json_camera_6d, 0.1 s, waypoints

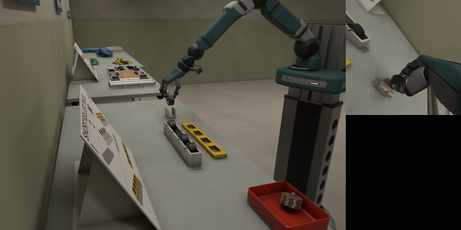R -11 -89 1341, -5 89 45, -96 9 -28, 21, tips 15 29 124, 21 64 126, 4 65 125. Camera 1321, 1 -95 -33
{"arm": {"position": [-0.011, -0.089, 1.341], "rotation": [0.291, 0.447, -0.846, -0.955, 0.086, -0.283], "gripper": 0.021, "thumb": [0.015, 0.029, 0.124], "index": [0.021, 0.064, 0.126], "middle": [0.004, 0.065, 0.125]}}

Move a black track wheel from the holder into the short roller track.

{"arm": {"position": [-0.003, -0.093, 1.254], "rotation": [0.301, 0.368, -0.880, -0.953, 0.080, -0.292], "gripper": 0.007, "thumb": [0.017, 0.047, 0.118], "index": [0.020, 0.050, 0.121], "middle": [0.004, 0.059, 0.123]}}
